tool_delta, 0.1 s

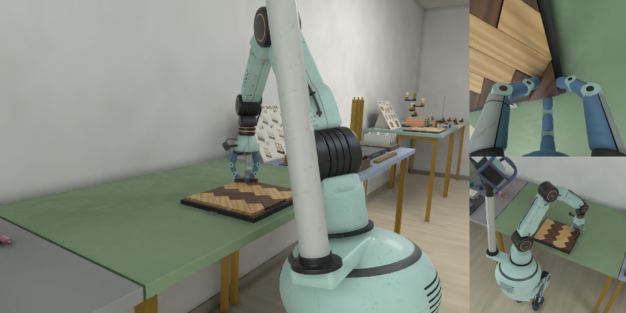R 43 295 1288, -1 100 -2, -15 2 99, 30, tips 0 -23 146, 20 12 146, -20 11 146. Base. Camera 1130, 0 17 99, 100 -2 0

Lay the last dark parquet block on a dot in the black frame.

R500501502508501500485t500508497i490494496m510494496 B500500500
